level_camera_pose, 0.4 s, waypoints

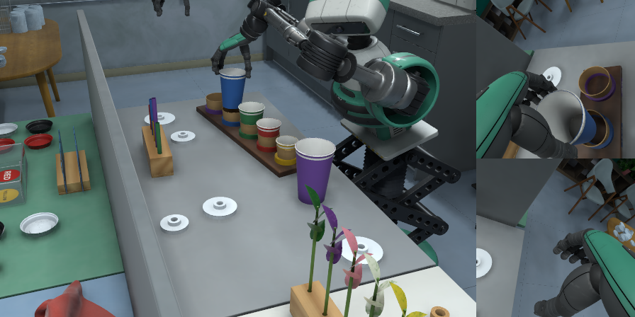R -212 383 1702, 0 100 0, -100 0 3, 76, tips 15 1 125, 21 92 126, 4 92 125, -12 92 122, -27 93 108. L -15 528 1534, -1 100 -1, 90 0 -44, 81, tips 15 1 125, 21 -95 126, 4 -95 126, -12 -91 121, -28 -92 108. Base. Camera 1495, 0 48 88, 100 0 0
R447596675500600500400500503076t500500500i500500500m500500500r500500500l500500500 L496632634499600499590500456081t500500500i500500500m500500500r500500500l500500500 B500500500

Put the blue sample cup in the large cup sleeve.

Rr500499500l500501500 L497634635500600501590500456077t501497500i500503501r500501500l500499499
